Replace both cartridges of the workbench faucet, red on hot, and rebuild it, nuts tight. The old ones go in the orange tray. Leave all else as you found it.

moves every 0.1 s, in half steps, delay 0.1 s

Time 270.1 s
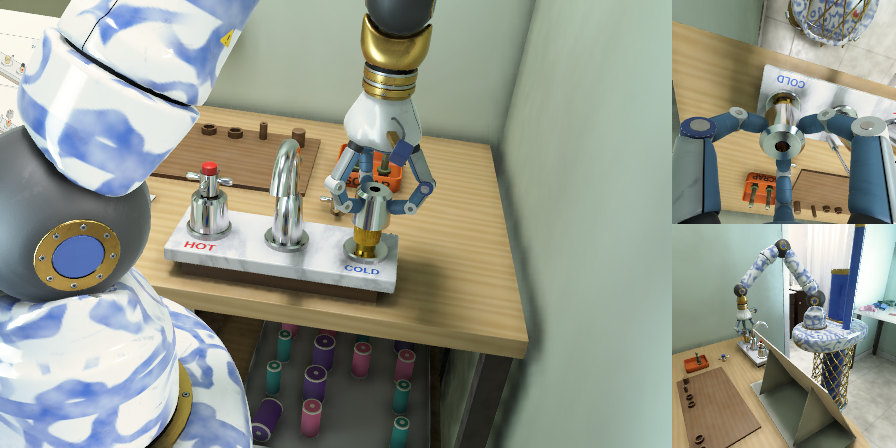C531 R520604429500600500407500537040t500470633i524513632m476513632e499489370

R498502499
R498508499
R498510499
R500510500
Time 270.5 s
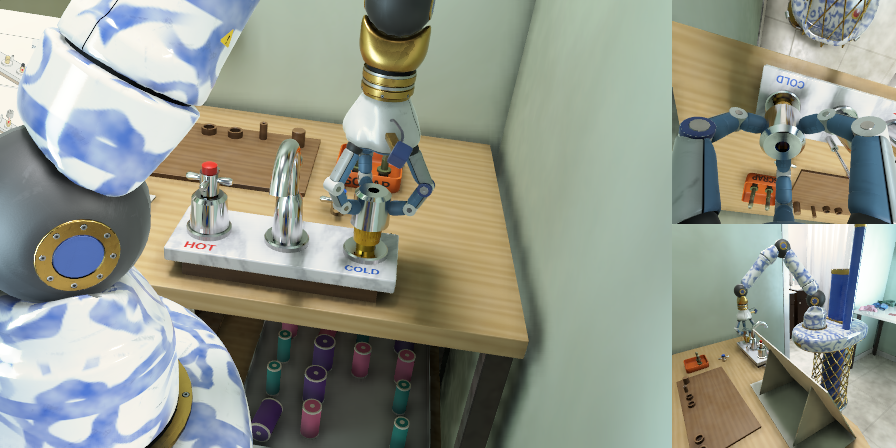C531 R519605429500600500407500537040t500471632i524513632m476513632e500490370

R500510500
R500512500
R500512500
R500510500
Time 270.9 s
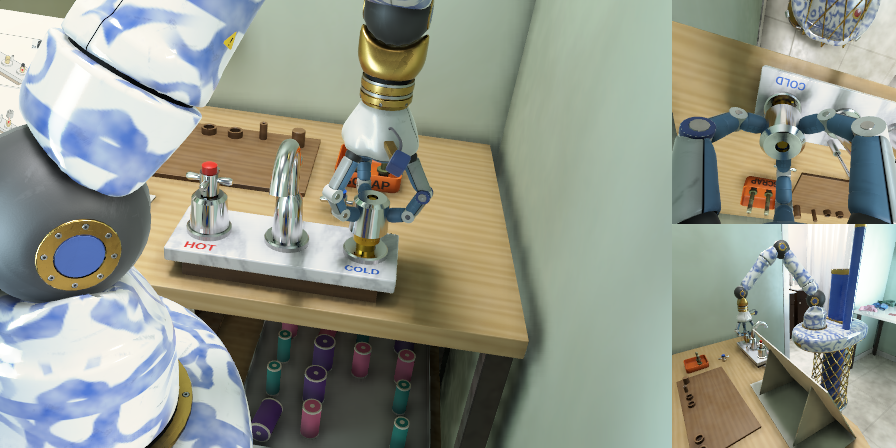C531 R519607429500600500407500537040t500471632i524513632m476513632e501491371

R500510500
R500510500
R500510500
R500510500
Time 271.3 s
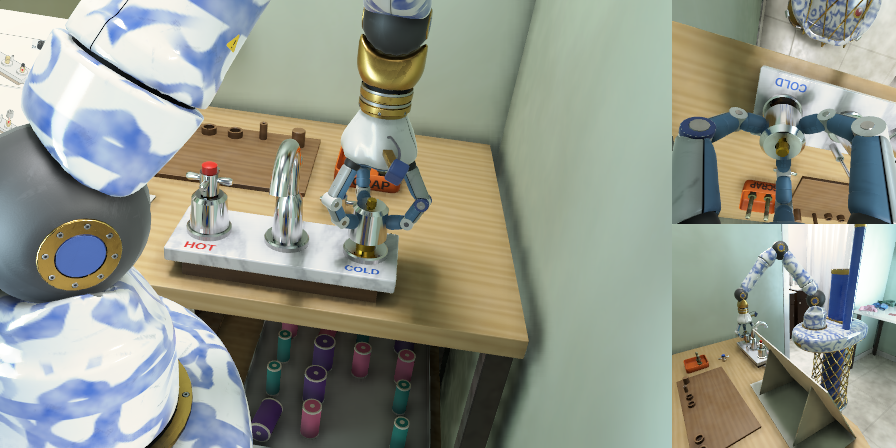C531 R519610429500600499407500537040t500471632i524513632m476513632e502492372

R500510500
R498510499
R498510499
R500510500
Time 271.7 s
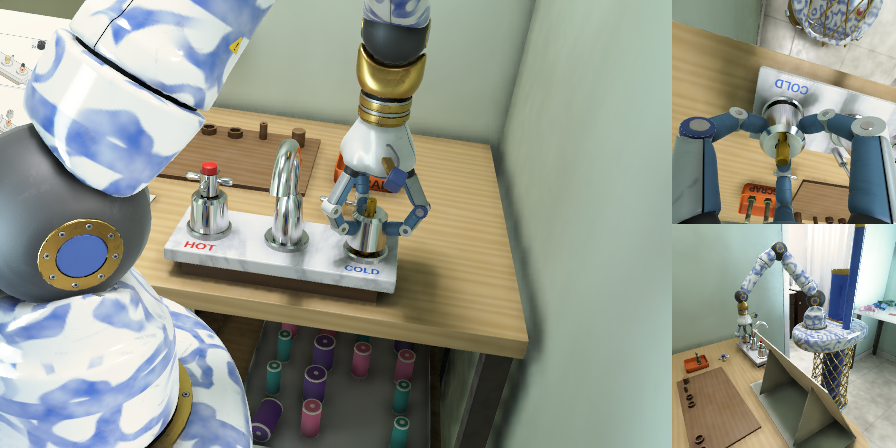C531 R519613429500600499407500537040t500471632i524513632m476513632e502493374

R500512500
R500510500
R500498500
hold
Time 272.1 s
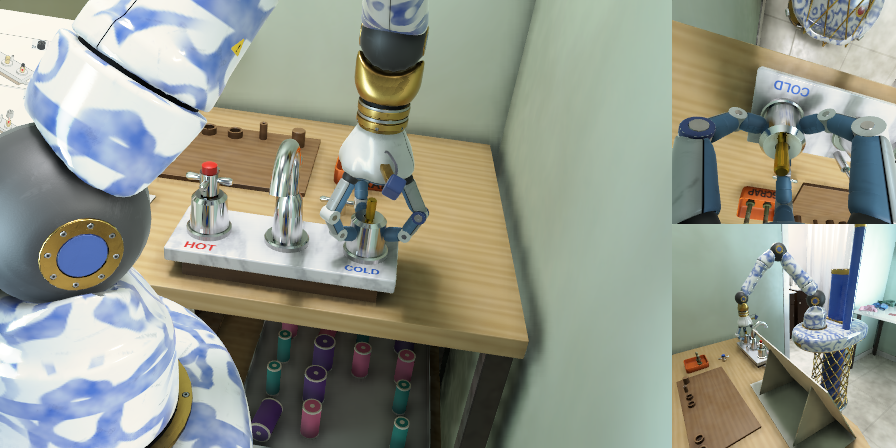C531 R519614429500600500407500537040t500470632i524513632m476513632e503494374

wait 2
R500500500
hold
Ri491495496m509496496
R501500498t500503499i496498499m504498499
Rt500499500i500500501m500500501
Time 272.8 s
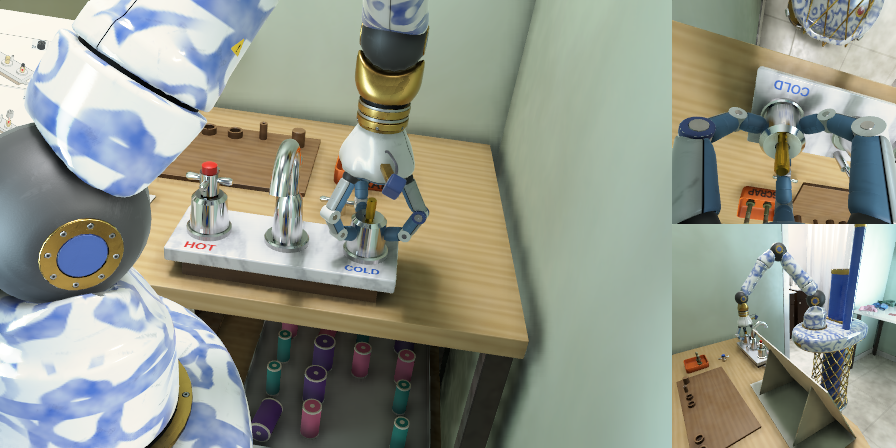C531 R519614430500600500407500537040t500470632i524513632m476513632e503494374

Ri501500500m499500500
Rt500498500i501501500m499501500
R500492500t500498500i502501499m498501499
R500478500t500496502i503502500m497502500
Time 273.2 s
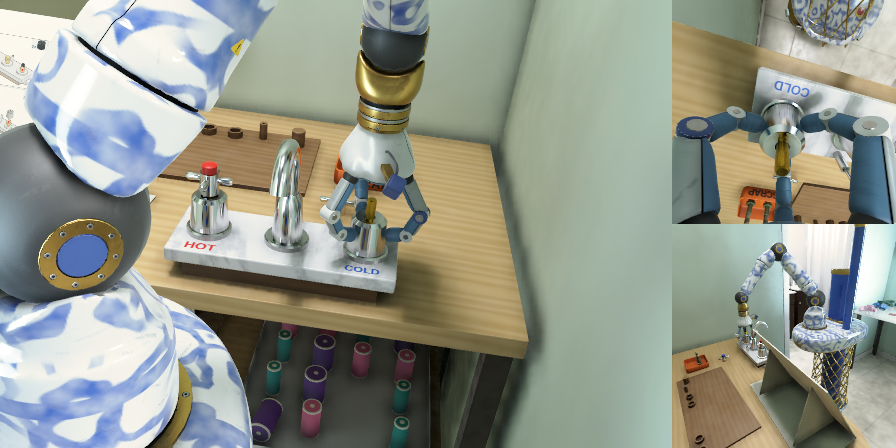C531 R519613429500600499407500537044t500468632i526514632m474514633e503493374

R500456500t500494507i508505507m493505507
R500438500t500496506i507505507m494504507
R499434504
R497442510t500501500i499500498m501499498
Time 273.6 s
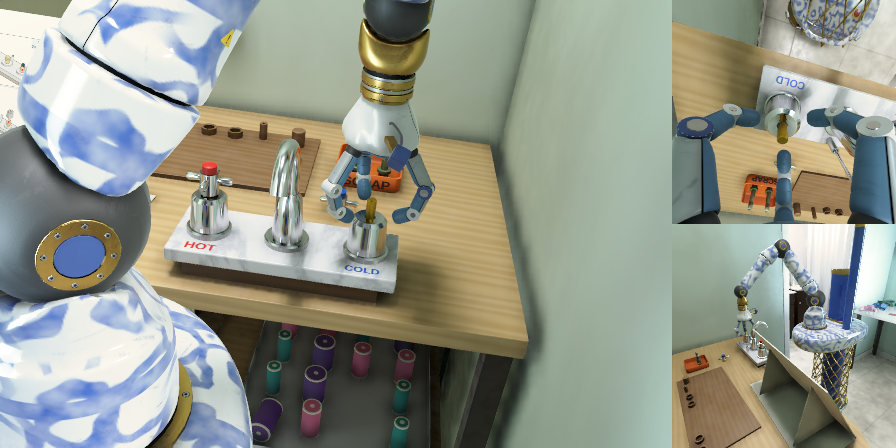C531 R519601430500600500407500537059t500463639i533519639m467519639e498488369

R495462524500494500500t500506495i495498494m504498494
R492484541500486500500t500507494m504498494
R487506565500478500500i495498496m504498496
R485524585500474500500t500500501i498499500m502499500
